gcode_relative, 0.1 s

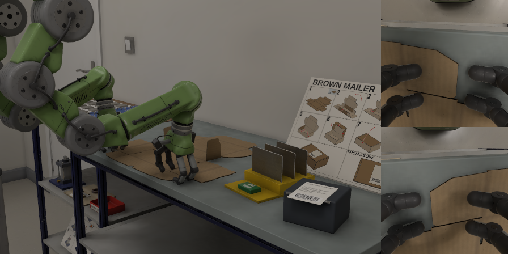R 407 -170 6, 0 26 -97, 1 97 26, 46, tips 18 -31 130, 18 31 130, -18 31 130, -18 -31 130. L 409 167 6, 0 -26 -97, 1 97 -26, 47, tips 18 32 130, 18 -31 131, -18 -31 131, -18 31 131. Base. Camera -387 -1193 462, 63 74 -23, 76 -64 -1

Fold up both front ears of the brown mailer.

T1 G91 G1 X-0.3 Y5.4 Z-0.2 A0.0 B0.0 C0.0 S46.4
T2 G91 G1 X0.0 Y-5.3 Z-0.2 A0.0 B0.0 C0.0 S47.2
